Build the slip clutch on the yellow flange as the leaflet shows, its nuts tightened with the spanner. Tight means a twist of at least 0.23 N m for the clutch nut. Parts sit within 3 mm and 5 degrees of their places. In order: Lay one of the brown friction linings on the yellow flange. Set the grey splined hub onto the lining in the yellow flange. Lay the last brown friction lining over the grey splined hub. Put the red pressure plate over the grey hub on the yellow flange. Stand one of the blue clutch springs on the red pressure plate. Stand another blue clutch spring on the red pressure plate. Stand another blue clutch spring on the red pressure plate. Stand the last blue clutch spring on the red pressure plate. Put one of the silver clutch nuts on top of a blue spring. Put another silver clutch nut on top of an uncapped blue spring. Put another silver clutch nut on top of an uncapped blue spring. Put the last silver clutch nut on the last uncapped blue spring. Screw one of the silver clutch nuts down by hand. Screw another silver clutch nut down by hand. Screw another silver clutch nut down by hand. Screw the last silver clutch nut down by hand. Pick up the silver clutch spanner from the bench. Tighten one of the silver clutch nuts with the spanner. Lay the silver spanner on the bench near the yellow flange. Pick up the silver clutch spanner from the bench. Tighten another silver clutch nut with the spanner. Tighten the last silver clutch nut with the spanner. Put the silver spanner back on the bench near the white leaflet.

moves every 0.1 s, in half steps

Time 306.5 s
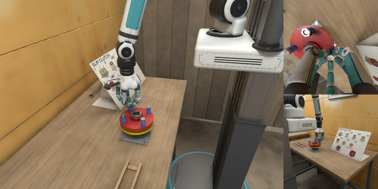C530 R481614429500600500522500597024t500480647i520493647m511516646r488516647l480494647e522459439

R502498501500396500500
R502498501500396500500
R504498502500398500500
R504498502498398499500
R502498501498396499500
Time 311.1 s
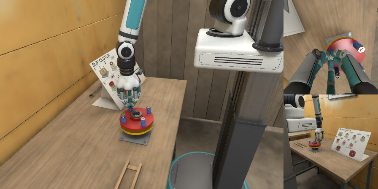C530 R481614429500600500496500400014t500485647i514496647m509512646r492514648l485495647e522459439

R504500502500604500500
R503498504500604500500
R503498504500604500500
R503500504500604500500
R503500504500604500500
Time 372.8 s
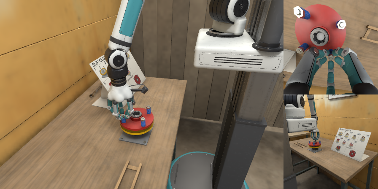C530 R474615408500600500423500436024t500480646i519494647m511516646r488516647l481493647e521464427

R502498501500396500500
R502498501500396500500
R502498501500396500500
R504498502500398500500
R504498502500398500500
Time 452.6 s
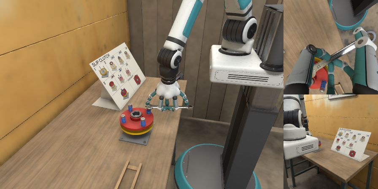C530 R523618421502599516490516402014t500485632i590471645m509512633r492512633l411471645e570472446

R496496473499538502500
R494498474498536499500
R491498475498536499500
R490496476497534501500
R491496479499530502500m494487489r503488492
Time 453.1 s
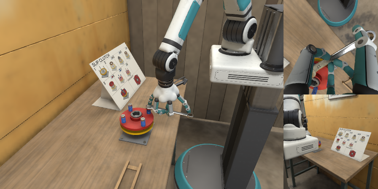C530 R521618414507599514458515411014t500485632i590471645m509512633r492512633l411471645e568475443

R492496485499524502500
R495496488497516501500
R497496494498508499500
hold
R498496499499500502500
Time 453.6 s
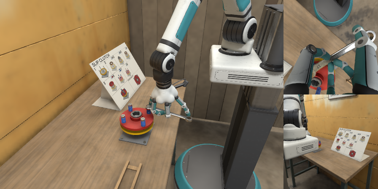C530 R520618412508599513449516415014t500484633i590471645m509512633r492512633l411471645e567476442

hold
R500496500
R500498500
R497498496500506500500
R497496494500512500500
R495496493497512501500
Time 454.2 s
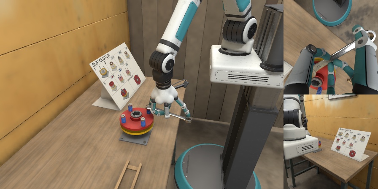C530 R520618412509599513445516418014t500484633i590471645m509512633r492512633l411471645e566476442

R493496492497512501500
R493496492499514502500t501515488r502488492
R491496491499514502500
R491496491499514502500
R491496491497514501500
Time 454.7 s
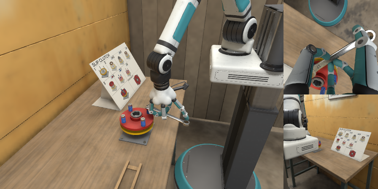C530 R519618410510599512436516425014t500484633i590471645m509511633r492512633l411471645e565478441

R491494491497514501500
R492494493499514502500
R490496493499514502500
R491496491499514502500
R489494492499516502500
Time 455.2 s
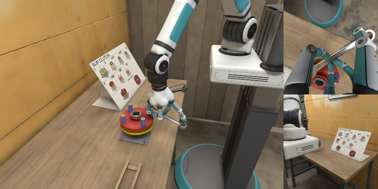C530 R517618408512599511427516434013t500484633i590471645m509511633r492512633l411471645e564479440

R490494493497516501500
R490494493497514501500t501515487m495487488r501488492
R490496493499514502500
R489496492499514502500
R488494493499516502500
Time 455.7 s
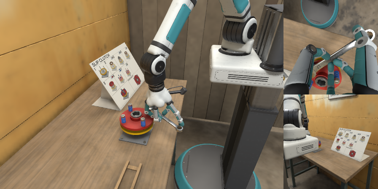C530 R515618406513599509419516444013t500484633i590471645m509511633r492512633l411471645e562480440

R489494494499516502500
R488494493499514502500
R488494493499514502500
R488494493498514504500t501516487r500488493
R488494493498516504500
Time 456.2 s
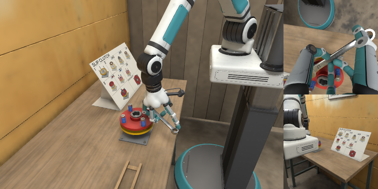C530 R513618404514599508412516455013t500484633i590471645m509511633r492512633l411471645e561481440

R487494495497516501500
R487494495497514501500
R487494495499514502500
R487494495498516504500
R485494494498516504500
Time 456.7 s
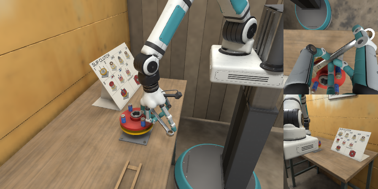C530 R510618403515599506407516467014t500484633i590471645m509511633r492512633l411471645e559482440

R484494496499516502500
R484494496499514502500
Rt501516487r499487493
R492494498498504504500
hold
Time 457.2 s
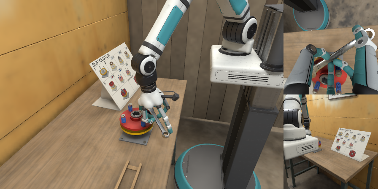C530 R509618403516599505405516475013t500484633i590471645m509511633r492512633l411471645e558483440

hold
Rt501515488i499501501m495489489r497488494l501500501
Rt501512490m497491491r495491496
R494494499497502501500t501510493m498492493r496493498
R496494500498500499500t501509494m498494494r496495499
R504494502501488498500t501508495m499495495r497497499
R512494504501478498500t501507495m499496495
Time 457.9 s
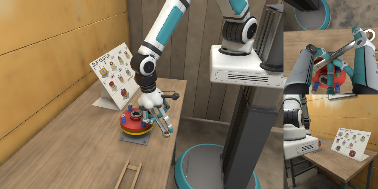C530 R509618403517598506407518469014t500484633i589471646m509511633r491511633l411471646e558483439

R512494504499482497500m499496496r498498499
R509496500t500506496m500496497
R508498498i501500499l499500499
R510498494t500505496i501499499m500496497l498500499
R512496491i502499499r499498500l497499499
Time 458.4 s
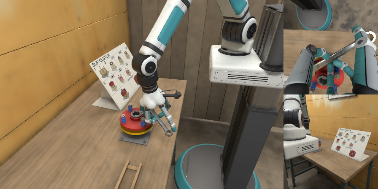C530 R511617402518598507409519464015t500484633i589471645m508512632r490512633l411471645e559483439

R512496491i503499498m501496498l497499499
R511498492i503499498l497499499
R508498493i503499498m501497498l498499499
R506498497l498499499
Ri502499499l498500499
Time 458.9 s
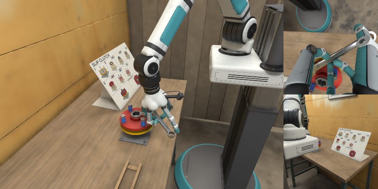C530 R512617400518598507409519464015t500484633i593470643m508512632r490512633l407469643e560483438

hold
Rr500498499l498500499
R503496499
R505496496501500498500
R508496493
R508496493
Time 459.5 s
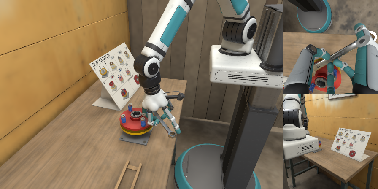C530 R513617399518598507409520464015t500484633i594469642m509512632r490513633l405469643e560483437

R508494493
R508492493
R507488495
R505484498
R505482498
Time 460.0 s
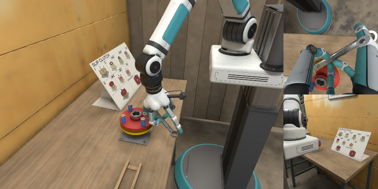C530 R514615397518598507409520464015t500484633i594469642m509512632r490513633l405469643e561482437

R505480496500492500500
R507482492500482500500
R512486486500472500500
R518490480500464500500
R519494474500456500500i501500500m501497499l499499499
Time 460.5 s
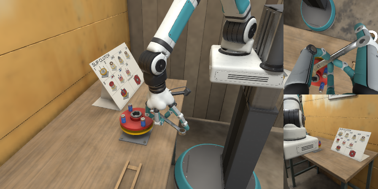C530 R517612393516598511420520443015t500484633i594469642m509512632r490513633l405469643e564481436

R520498472500452500500
R520502475500454500500
R519504478500460500500
R513508484500468500500
R510510490500478500500
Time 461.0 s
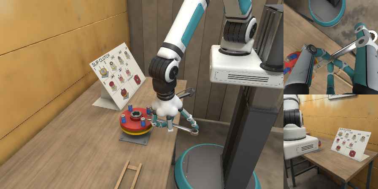C530 R521614387511598517446520418015t500484633i595469642m509512632r490513633l404469642e567482431

R504512497500488500500
R501512503
R497510505
R497508505
hold
